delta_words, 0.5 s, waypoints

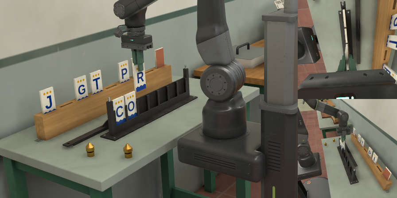R -69 461 1750, 0 100 0, -79 0 62, 7. Base. Camera 671, -2 32 95, 100 7 0

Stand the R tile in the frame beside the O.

R down 42 close 1 B500500500
